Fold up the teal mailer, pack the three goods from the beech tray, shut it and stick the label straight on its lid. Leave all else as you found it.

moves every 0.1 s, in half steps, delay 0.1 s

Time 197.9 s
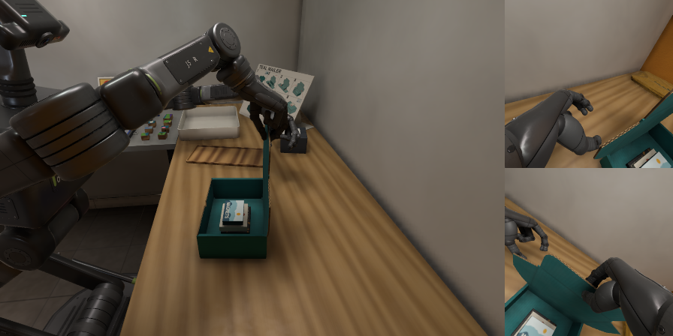C531 R511572400501600501600499508000t515540623i522552625m506551624r490543556l478542551e447539330 L523597442492570429401500512049t515485624i524421625m507421625r490460566l478461560e433580513

L444496509500462500500
L446496501500460500500t500501500
L448498487500460500500
L450498475500462500500t501503500
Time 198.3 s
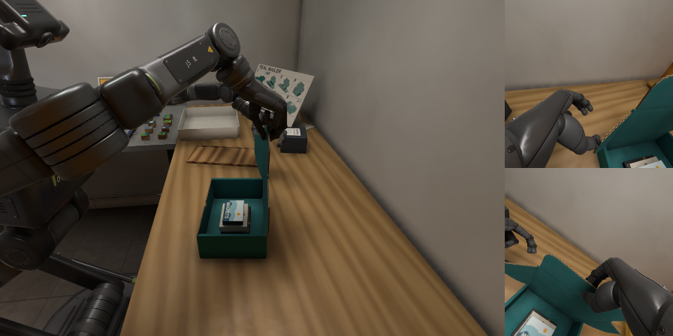C531 R511572400501600501600499508000t515540623i522552625m506551624r490543556l478542551e447539330 L513597443511571430401500485047t514483624i524421625m507421625r490460566l478461560e423577523

L459498457t501504500e498492500
L473498444500494500500e516494486
L491498434500514502500t502504501
L505500434500526502500t504504501
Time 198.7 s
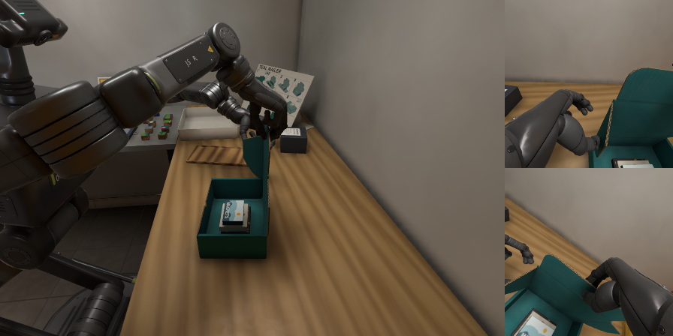C531 R511572400501600501600499508000t515540623i522552625m506551624r490543556l478542551e447539330 L507597434516571431402501478049t513485624i524421625m507421625r490460566l478461560e425576521

Rt501527487 L517498440500536500500
L521498448500536500500
L514496468498524500500t503501500
L506496486t504500500
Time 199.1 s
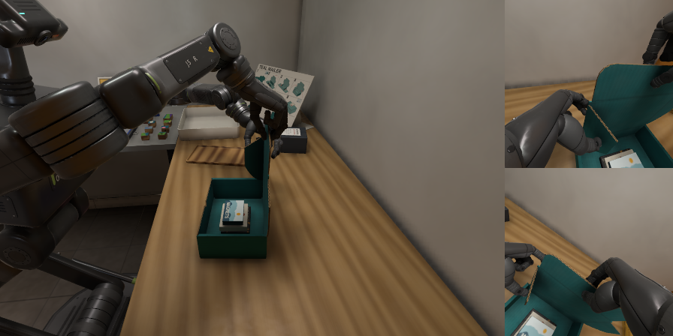C531 R511572400501600501600499508000t515540623i522552625m506551624r490543556l478542551e447539330 L510597424500570429400500500052t514489625i524421625m507421625r490460566l478461560e432576515

Lt504499500
L498498498500500498500t504498500
hold
L500498498t503497500
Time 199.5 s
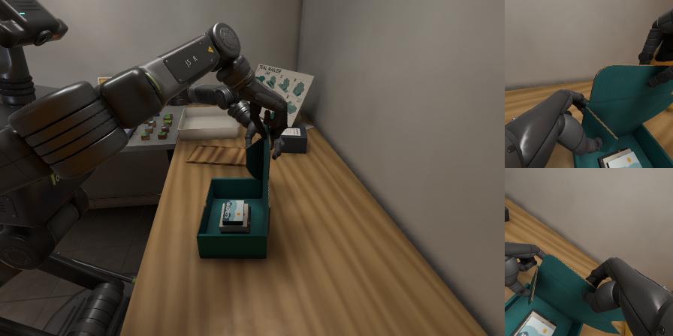C531 R511572400501600501600499508000t515540623i522552625m506551624r490543556l478542551e447539330 L510597424500570429400501501053t515489624i524421625m507421625r490460566l478461560e431577515

Rt500526488 Lt503496500
L500498496t501499500i500505500m500505500
Lt500499500
L500500494i500505500m500505500
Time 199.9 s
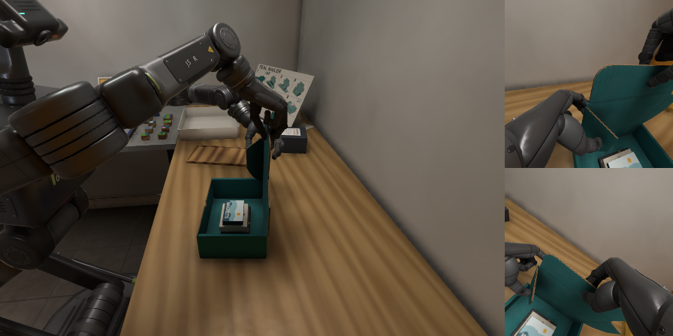C531 R511572400501600501600499508000t515540623i522552625m506551624r490543556l478542551e447539330 L510597424500570429400501501049t515489624i524425625m507425625r490460566l478461560e432577515

L500500494t500499500i500505500m500505500
L500500494i500505500m500505500
L500500494i500505500m500505500
L500500494i500505500m500505500
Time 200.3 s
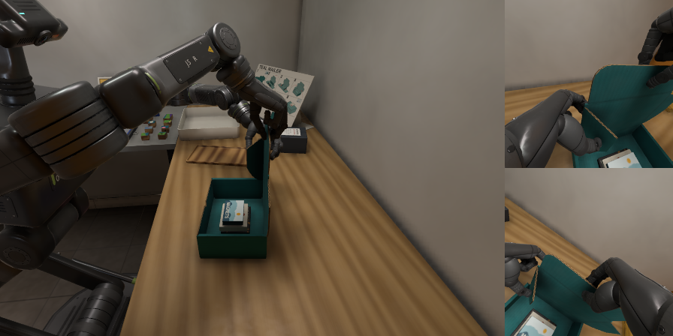C531 R511571400501600501600499508000t515540623i522552625m506551624r490543556l478542551e447539330 L510597423500570429400501501043t514489624i524430625m507430625r490460566l478461560e432577515

L500500494i500505500m500505500
Rm500491496 L500500494i500505500m500505500
L500500494i500505500m500505500
L500500494i500505500m500505500
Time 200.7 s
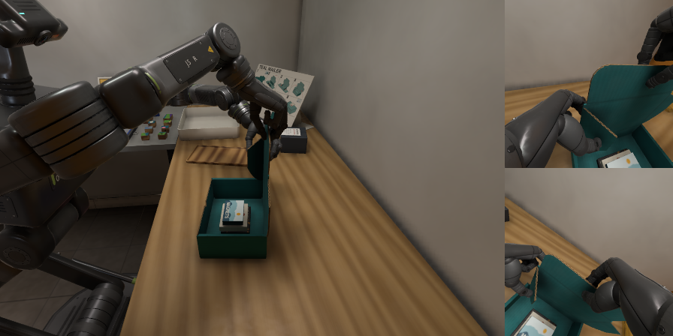C531 R511571400501600501600499508000t515540623i522552625m507551624r490543556l478542551e447539330 L510597423500570429400501501037t514489624i524436625m507437625r490460566l478461560e432577514

L500500494i500505500m500505500
L500500494i500505500m500505500
L500500494i500505500m500506500
L500500494i500506500m500506500
